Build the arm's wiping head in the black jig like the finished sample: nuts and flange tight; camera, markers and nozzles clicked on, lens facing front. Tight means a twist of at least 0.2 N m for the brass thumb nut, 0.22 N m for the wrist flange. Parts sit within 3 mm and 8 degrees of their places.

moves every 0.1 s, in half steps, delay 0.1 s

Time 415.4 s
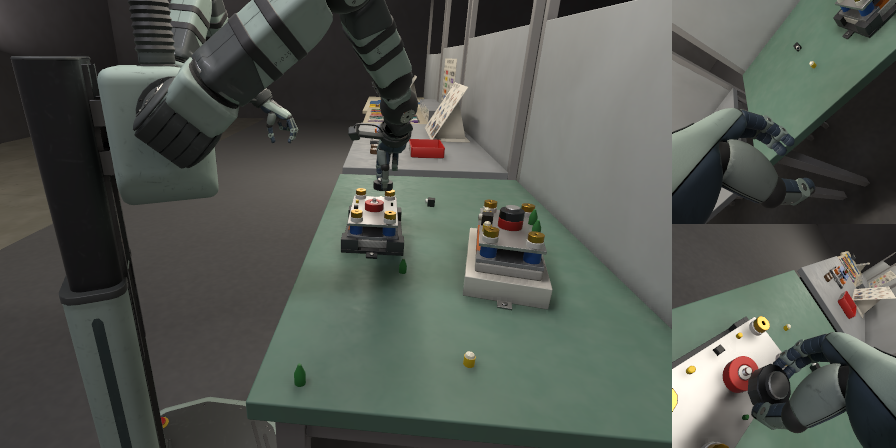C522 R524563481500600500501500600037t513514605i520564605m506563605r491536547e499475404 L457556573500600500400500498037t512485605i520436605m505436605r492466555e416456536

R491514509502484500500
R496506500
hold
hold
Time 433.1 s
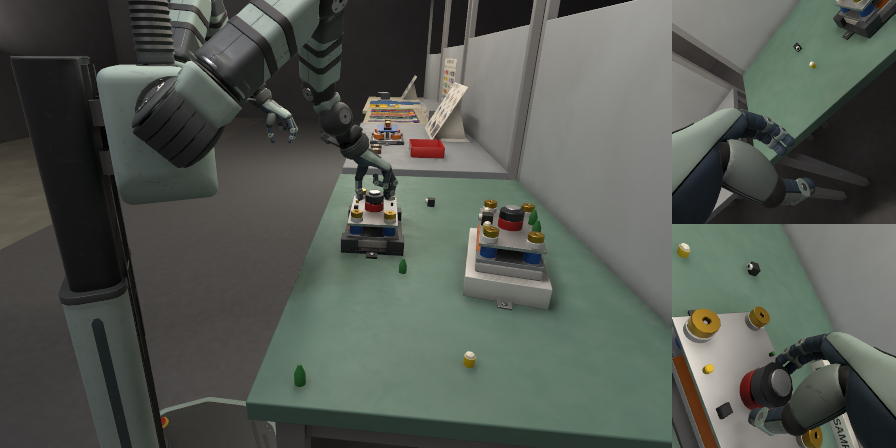C522 R521571484500600500593500538051t513508604i521571605m505571605r491535551e491474432 L457556572500600500400500498037t512485605i520436605m505436605r492466555e416456536

R502500498502390500500e516490421
R500498498502388500500
R502498498502386502500r500500501
R504500498502384502500
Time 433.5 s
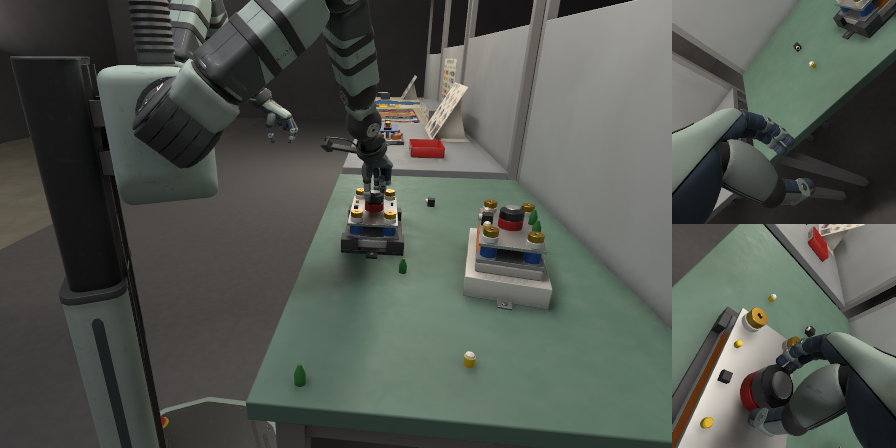C522 R521571484500600500538500592051t513508604i520571605m505571605r491534555e497473415 L456556573500600500400500498037t512485605i520436605m505436605r492466555e416456536

R506502498502384500500
R504502500502384500500
R500502502502384502500
R498502500500384500500
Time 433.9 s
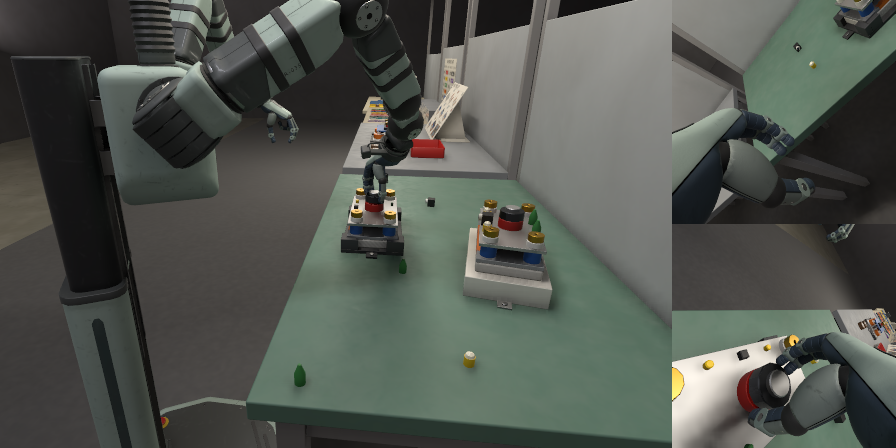C522 R522571484500600500457500590051t513508604i520571605m505571605r491534555e503481413 L457556572500600500400500498037t512485605i520436605m505436605r492466555e416456536

R498502498500384500500
R498500498500384500500t500504500i500497500m500497500
R498502498500386500500t500505500i500495500m500495500
R498502498498406500500t500505500m500495500
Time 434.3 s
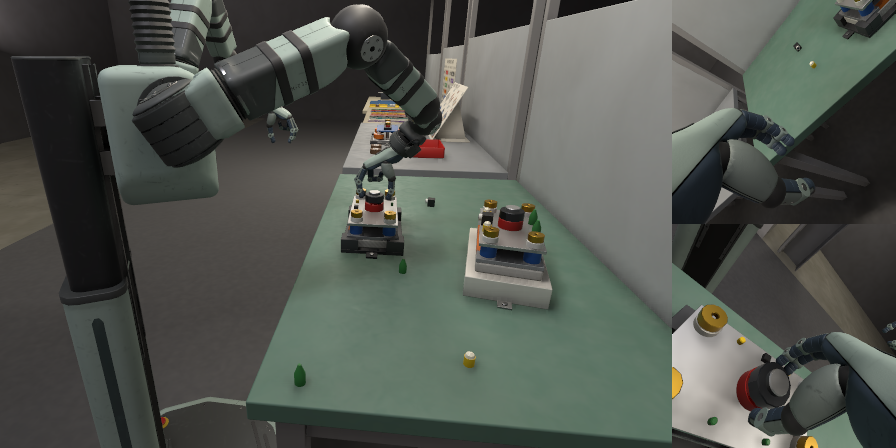C522 R522571485500600501404500529048t513509604i520570605m505570605r491534555e505492428 L457556573500600500400500498037t512485605i520436605m505436605r492466555e416456536

R498502496498450500500t500505500i500495500m500495500
Rt500504500i501500500m500495500
R498500494500500500500t500502500i500499500m500499500
Rt500507499i500496500m500497499r500500499
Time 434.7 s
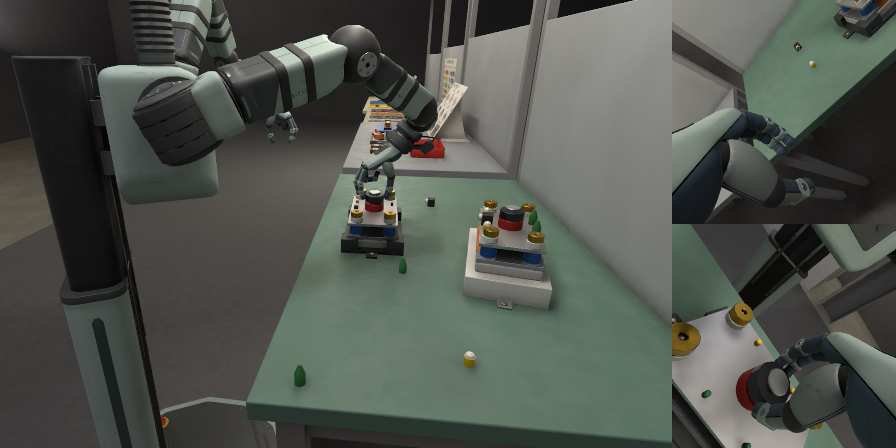C522 R522571485500600500400500496040t513514604i520568605m505565606r491534555e504498437 L456556573500600500400500498037t512485605i520436605m505436605r492466555e416456536

R500502496500522500500t501515497i499492499m500493498r500500497
R500502494500564500500t501518496i499490499m500490497
R499500492500600500500t501511498i499494499m500494498
R497500492500614500500t503514498i499491499m500491498r500500498
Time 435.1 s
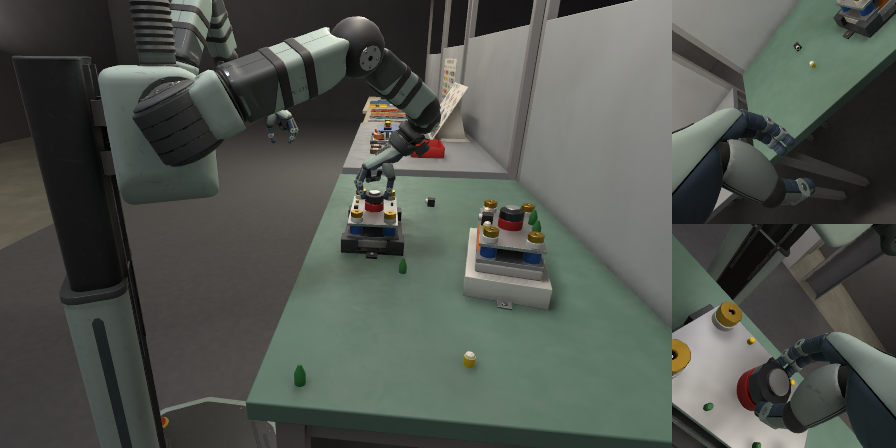C522 R522572485500600500403500525037t511516604i520566605m505565605r491534553e505495433 L457556573500600500400500498037t512485605i520436605m505436605r492466555e416456536

R498500494500616500500t504515497i499490499r500500498e500446414
R498500494500616500500t505518496i499489498m500489497r500500498
R498500494500616500500m500490498r500500498
R496500494500616500500t504517497i499491499m500491498r500501498
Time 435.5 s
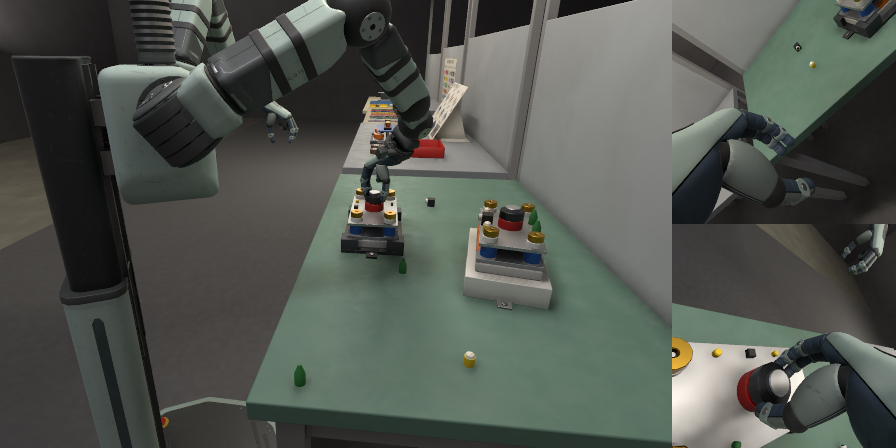C522 R522572484500600500453500588036t511516604i520565605m505564605r491534550e505484416 L457556573500600500400500498037t512485605i520436605m505436605r492466555e416456536

R496500494500616500500t504516497r500501498
R494500494500618498500t504515497i499492499m500492498r500501498
R492500497500616498500t504514498m500493498
R492500497500612500500t504512498i499493499r500501499e464472559
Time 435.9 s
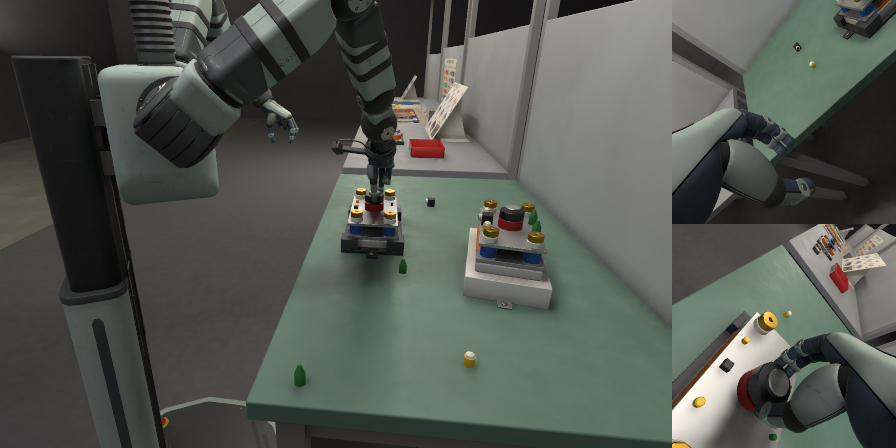C522 R522571484500600500534500594037t512516604i520566605m505564605r491535548e500476411 L457556572500600500400500498037t512485605i520436605m505436605r492466555e416456536

R492502499500610500500t504511498m500494498r500501499e479496566
R494502498500608498500e474506586
R494502500500608498500
R496502500500610498500t503513498i499492499m500493499
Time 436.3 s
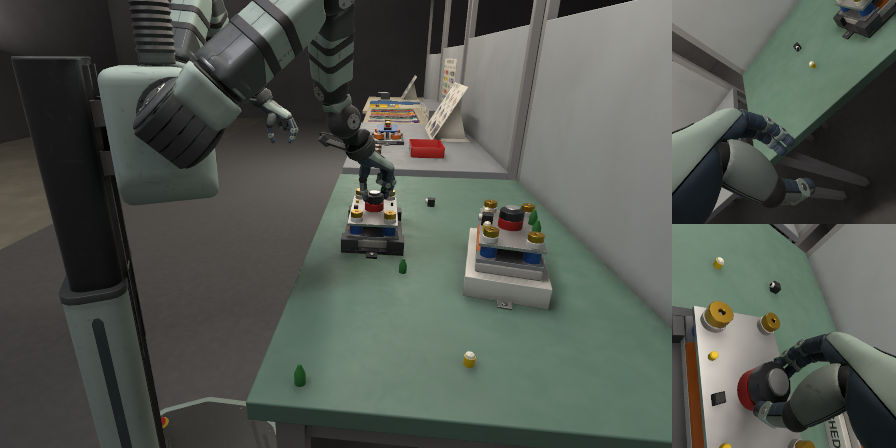C522 R521572483500600500590500543037t513515604i520566605m505564605r491536547e494473424 L457556572500600500400500498037t512485605i520436605m505436605r492466555e416456536

R496504502500614498500t502510498i499494499m500495499
R498504502500616498500t501503500i500498500m500499500
R498502502500606498500t501500500i500501500m500501500e479556578
R496502500500568500500t501500500m500501500
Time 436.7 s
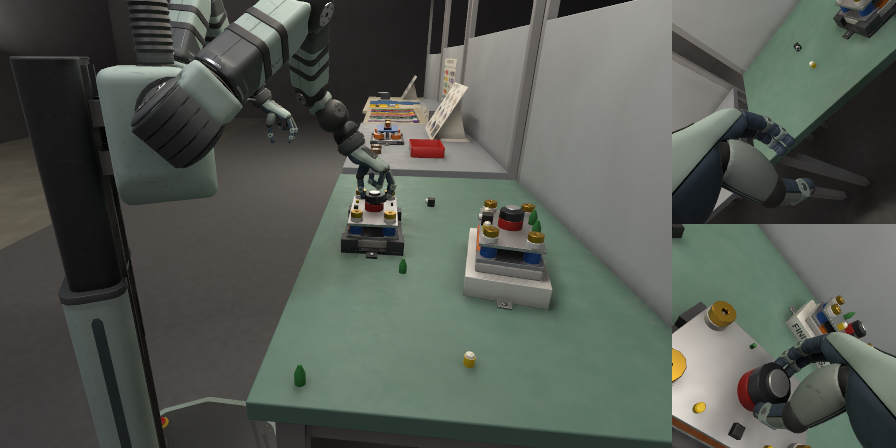C522 R521572484500600500594500465038t512514604i520566605m505564605r491536547e485478446 L456556573500600500400500498037t512485605i520436605m505436605r492466555e416456536

R498504498500516500500t501500500i500502500m500501500
R500502496500454500500t501499500i500502500m500501500
R498500494500410500500t501497500i500504500m500503500
R498500494500390500500t500493500i500505500m500506500r500499503e534456413
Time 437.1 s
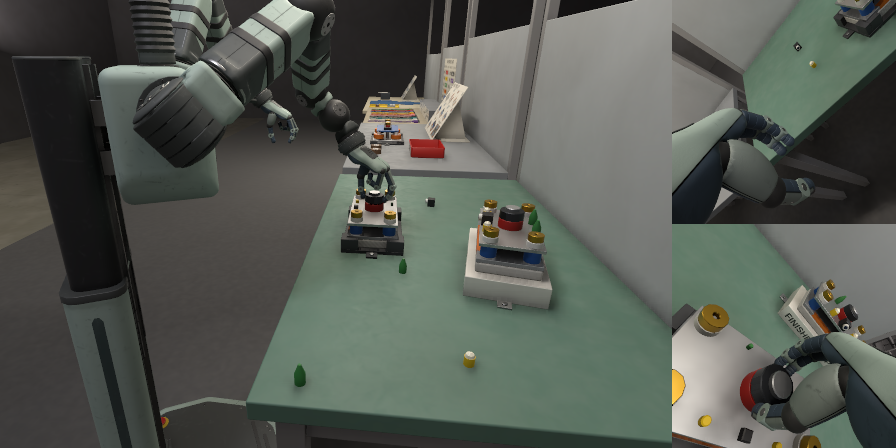C522 R521572484500600500595500468042t513513604i520568605m505567605r491536547e485481449 L457556573500600500400500498037t512485605i520436605m505436605r492466555e416456536

R498500496502386500500t500494500i500503500m500504500r500499504
R500500496502386502500t499496500i500501500r500499504
R500498496500390502500t500499500r500499505e536482389
R502500496502392500500r500499504e518484415
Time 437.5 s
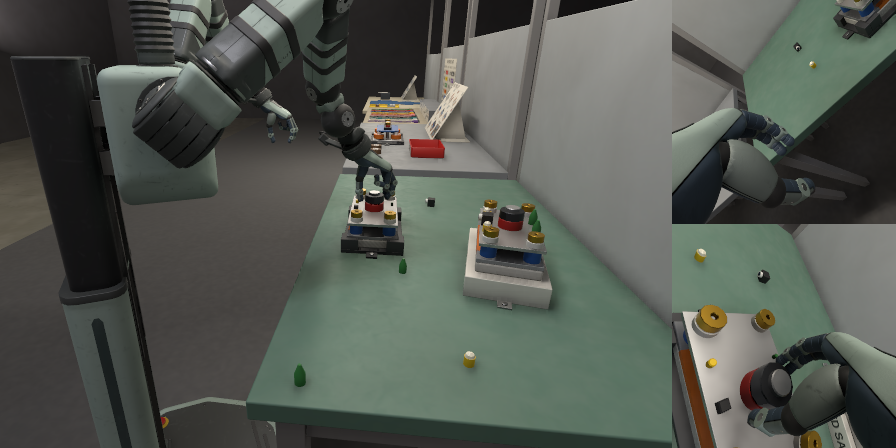C522 R521572484500600500588500547052t513507605i520571605m505571605r491535551e493474429 L457556573500600500400500498037t512485605i520436605m505436605r492466555e416456536

R502498498502390500500r500499504
R502500498502386502500r500500502
R504502498502386502500
R504504498502384502500
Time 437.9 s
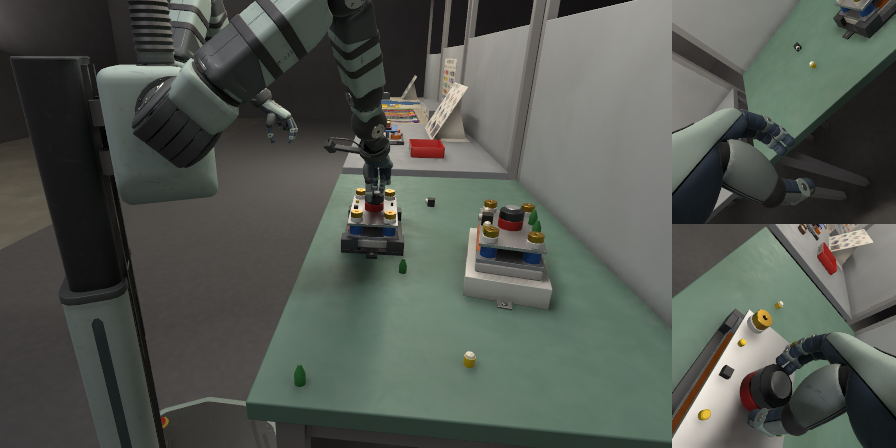C522 R521571484500600500528500596052t513507604i520571605m505571605r491534555e499474412 L456556573500600500400500497037t512485605i520436605m505436605r492466555e416456536

R502502500500384500500
R500502500500384500500
R500500500500384500500
R500502500500384500500
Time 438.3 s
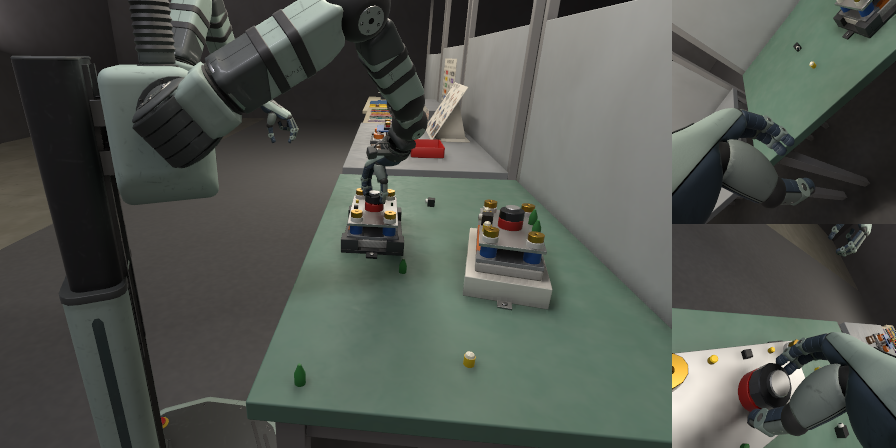C522 R522572484500600500448500585052t513507604i520571605m505571605r491534555e504482414 L457556572500600500400500498037t512485605i520436605m505436605r492466555e416456536

R498502498500384502500t500502500i500499500m500499500
R498502498500384502500t500505500i500495500m500495500
R498502496500390500500
R496502498500428500500t500505500i500495500m500495500
